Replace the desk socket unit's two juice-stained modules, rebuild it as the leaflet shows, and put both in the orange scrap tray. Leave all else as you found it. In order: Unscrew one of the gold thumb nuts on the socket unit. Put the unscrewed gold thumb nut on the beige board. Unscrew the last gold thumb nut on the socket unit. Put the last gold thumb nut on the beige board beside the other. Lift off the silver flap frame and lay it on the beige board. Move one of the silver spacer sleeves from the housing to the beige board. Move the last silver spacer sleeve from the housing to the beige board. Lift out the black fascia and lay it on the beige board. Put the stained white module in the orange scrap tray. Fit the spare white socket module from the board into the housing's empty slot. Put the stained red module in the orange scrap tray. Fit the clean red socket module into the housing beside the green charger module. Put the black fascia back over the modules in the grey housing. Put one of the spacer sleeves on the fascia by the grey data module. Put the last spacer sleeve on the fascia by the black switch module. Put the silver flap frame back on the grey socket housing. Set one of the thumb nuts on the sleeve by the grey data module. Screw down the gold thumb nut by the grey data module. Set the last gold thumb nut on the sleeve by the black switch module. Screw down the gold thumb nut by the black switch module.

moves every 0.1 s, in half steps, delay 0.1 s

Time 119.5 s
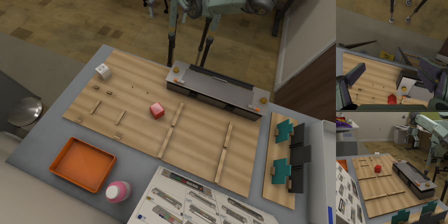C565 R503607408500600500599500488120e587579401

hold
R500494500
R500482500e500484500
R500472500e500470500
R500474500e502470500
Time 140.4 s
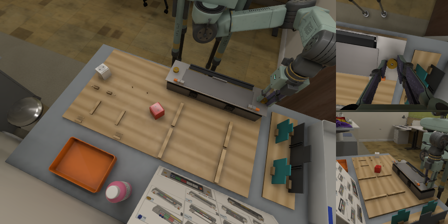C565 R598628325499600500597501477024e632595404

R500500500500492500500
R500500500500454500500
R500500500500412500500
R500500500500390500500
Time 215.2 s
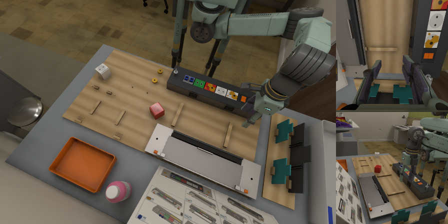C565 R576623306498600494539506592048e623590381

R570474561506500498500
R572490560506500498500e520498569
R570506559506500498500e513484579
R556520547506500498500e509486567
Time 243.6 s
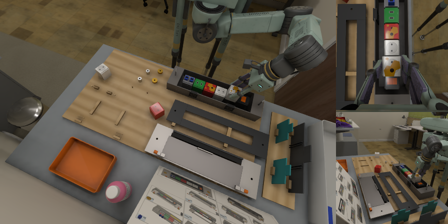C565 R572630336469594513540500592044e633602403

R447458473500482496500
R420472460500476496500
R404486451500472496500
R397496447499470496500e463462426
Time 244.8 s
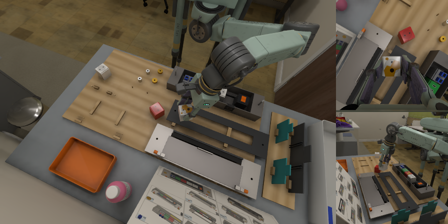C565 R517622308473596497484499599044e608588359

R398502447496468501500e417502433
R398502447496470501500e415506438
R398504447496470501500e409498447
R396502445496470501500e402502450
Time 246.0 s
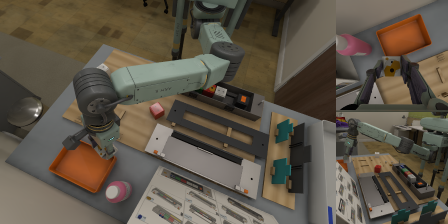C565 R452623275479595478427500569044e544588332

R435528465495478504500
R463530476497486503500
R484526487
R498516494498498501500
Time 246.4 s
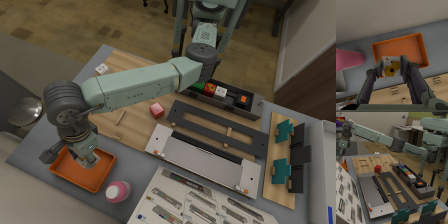C565 R440628269480594473419500559044e526591334

hold
hold
hold
hold
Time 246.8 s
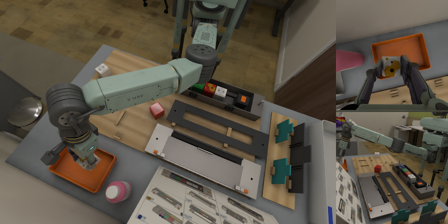C565 R440629269480594472419500559044e526592333

R500510500
R501520502500498500500
R501532502
R501540502
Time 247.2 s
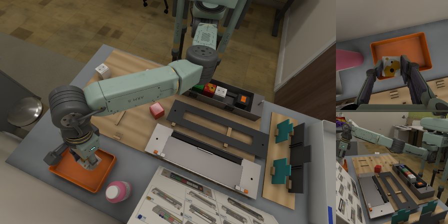C565 R440632269480594472418500558044e527593333

R501546502
R500542500
R500534500
R500526500
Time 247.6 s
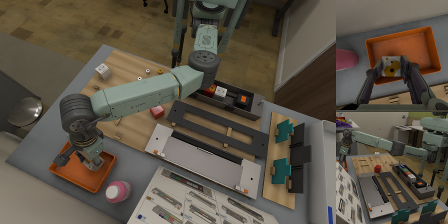C565 R440641269480594472418500558044e529596331

R500512500
hold
hold
R500500500500500500512
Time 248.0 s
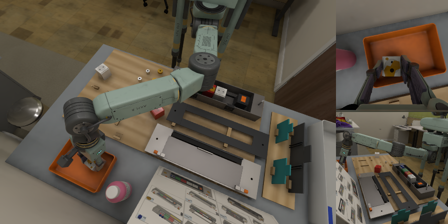C565 R440643269480594472418500558044e530598331

hold
hold
hold
hold
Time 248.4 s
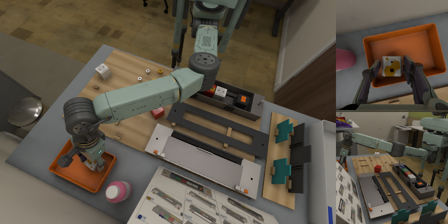C565 R440643269480594472418500558056e530598331

hold
hold
hold
R500490500
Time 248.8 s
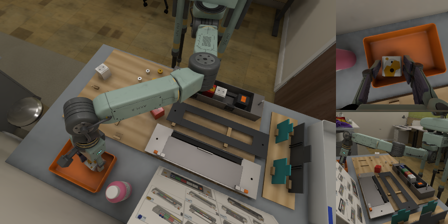C565 R440643269480594472418500558056e530598331

R500478500
R500466500
R500462504500500500504
R497462527503500497500
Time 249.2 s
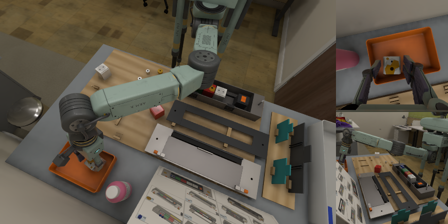C565 R440638269480594472418500558056e529596331

R495464553505502496500
R490470581506502493500
R491482595508502493500
R489488605508504493500
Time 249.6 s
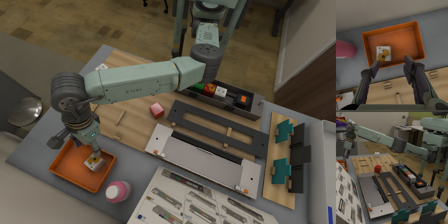C565 R439631281483595475419501559060e530591333

R490492609510504492500
R490490609510504492500
R490492609511502494500e496500501
R489490607511502494500e489512498
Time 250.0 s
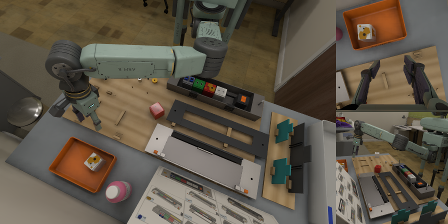C565 R436629304487597481421502561060e531586334

R489492607510504492500e481506501
R488492609510504492500e477494507
R489490611510504492500
R489490605511504494500
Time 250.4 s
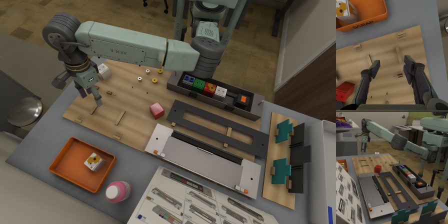C565 R434627326492599487422502563060e529586335

R487490608511504494500
R489492607511504494500
R489494607510504492500
R490502602510502492500
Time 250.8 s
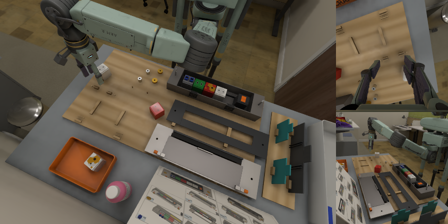C565 R432625348495600493424501565060e523584337

R491512600509502495500
R492522576507502495500
R496526551507502497500
R496524523504502499500
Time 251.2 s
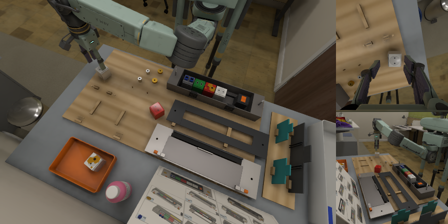C565 R430628367500600499425501566060e516583340

R498520507
hold
R501504497
hold
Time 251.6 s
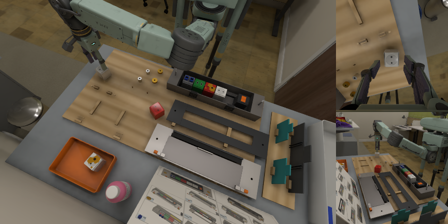C565 R430631369500600500425500567060e515584340

hold
hold
R500506500500498500500
R500514500
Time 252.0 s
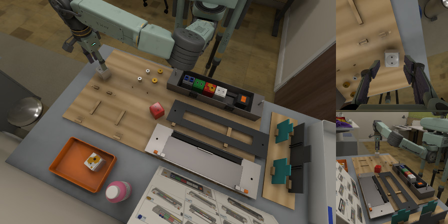C565 R430631369500600500425500567060e515585340

R502524499500498500500
R502530499500498500500
R502536499
R500536500
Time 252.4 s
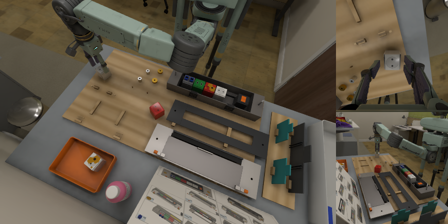C565 R430637368500600500424500565060e515586339

R500526500
R500518500
hold
hold
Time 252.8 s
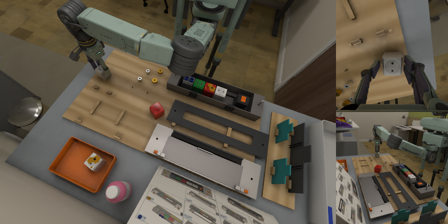C565 R431642368500600500424500565060e515589338

hold
R500500500500500500480
hold
hold
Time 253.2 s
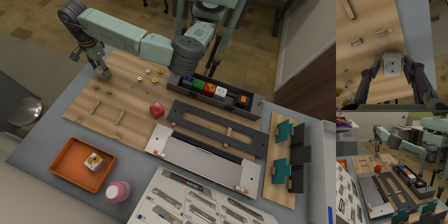C565 R431642368500600500424500565057e515589338

hold
hold
hold
hold
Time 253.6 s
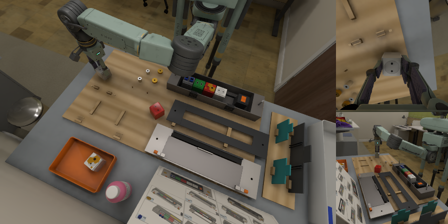C565 R431642368500600500424500565044e515589338

R500500500500500500495
hold
hold
hold
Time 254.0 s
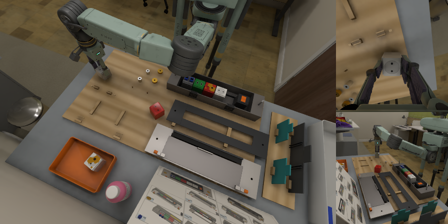C565 R431642368500600500424500565044e515589338

hold
R500492500
R504482500
R526470494500508500500e523496493
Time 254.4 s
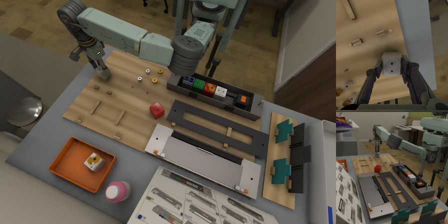C565 R431641368500600500424500565044e515589338

R553466488500516500500
R580464480500522500500
R596466476502524499500
R604468475502526499500
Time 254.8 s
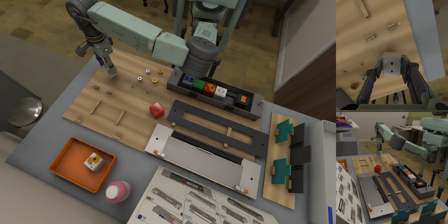C565 R443634366499600499433500574044e525587335

R606472475501528497500
R605472477501528497500
R605470477499526498500e594518494
R605470477499526498500e594516500
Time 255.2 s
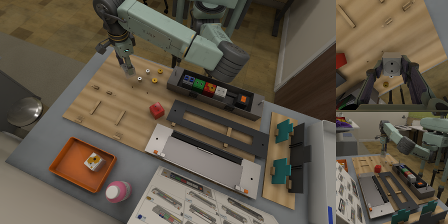C565 R465628361499600500448499586044e546588332

R606470475501526497500e604496516
R604470475501526497500e606490526
R607470477501528497500e610486537
R605472477501528497500e610484548
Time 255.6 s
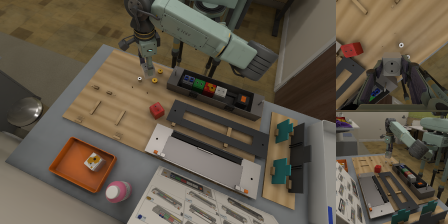C565 R487622356499600500466500594044e568589335

R606472475499526498500e609486555
R606478475499526498500e604494561
R606486475501528497500e602500566
R609500476501528497500e603500581
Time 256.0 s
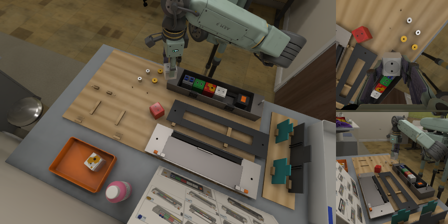C565 R509617350499600499485500599044e591587346

R607510477499526498500e599498593
R609516476499526498500e593496604
R608516474502528499500e580508598
R608518474502528499500e569510596
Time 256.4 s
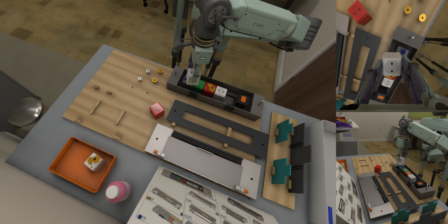C565 R531619345500600500504500600044e612588364

R609518476499526498500e558504602
R607518477499526498500e548498604
R607516477499526498500e536498595
R601516474499526498500e528504579
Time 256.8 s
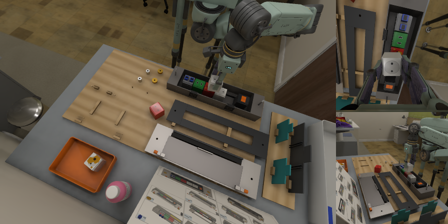C565 R554623340499600501524500597044e625589385

R590516479499524498500e518496570
R566516483499518498500e511500547
R543512490499510498500
R519506495
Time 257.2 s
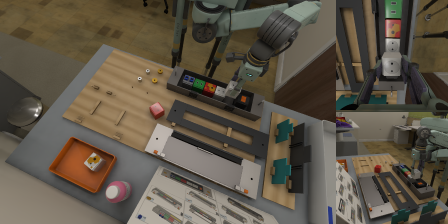C565 R571626337500600500538500593044e629590400

R506502498500502500500
hold
hold
hold
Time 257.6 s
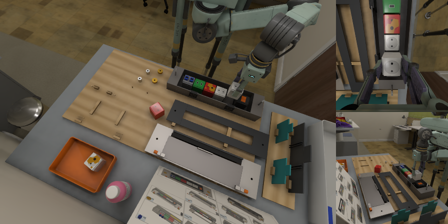C565 R572626336500600500539500592044e630591401

R500508500
R500518500
R500528500
R500534500
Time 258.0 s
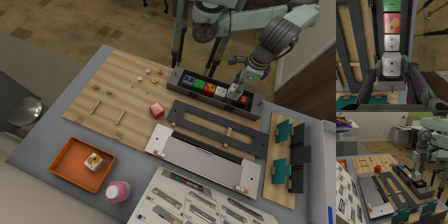C565 R572629336500600500539500592044e630592401

R500536500
R500536500
R500530500
R500522500
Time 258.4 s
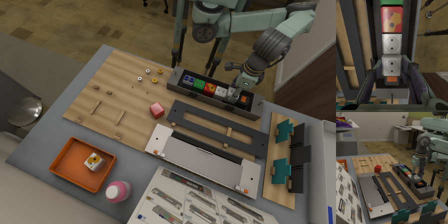C565 R572637336500600500539500592044e632596401

R500518500
R500516500
R500512500
R500510500
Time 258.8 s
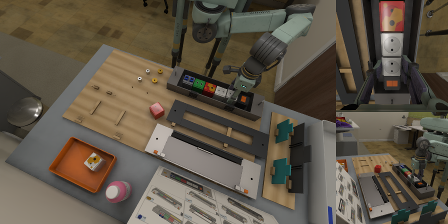C565 R572640336500600500539500592044e632598401

R500506500
hold
hold
R500500500
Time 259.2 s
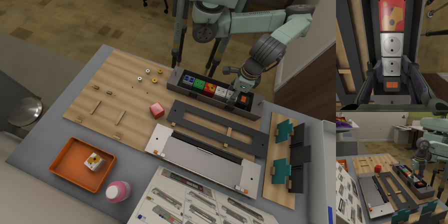C565 R572641336500600500539500592044e632599401

hold
hold
hold
R500500500500500500512
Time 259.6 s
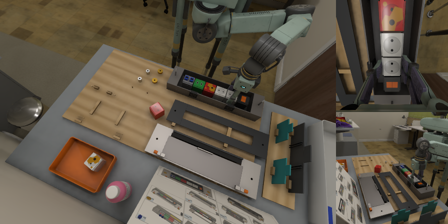C565 R572641336500600500539500592044e632599401

hold
hold
hold
hold
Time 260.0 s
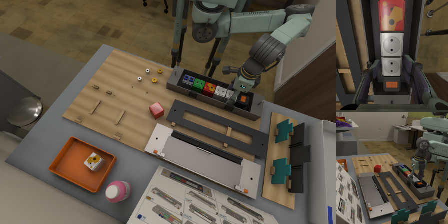C565 R572641336500600500539500592056e632599401

hold
R500492500e497486503
R500482500e493470509
R500472500e489454515
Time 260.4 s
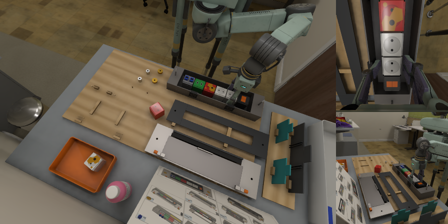C565 R572639336500600500539500592056e632596402

R496466501e491464510
R485460506504500509500e494482500
R469458514509500522500
R452456520513500529500
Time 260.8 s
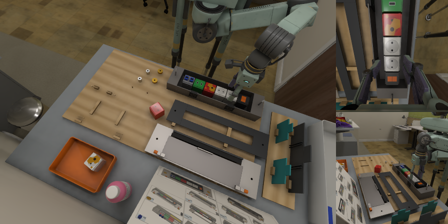C565 R569631337493600503539500592056e630592403

R441458525515500535500
R432478528516500537500
R430500529516498537500
R443518524514500531500
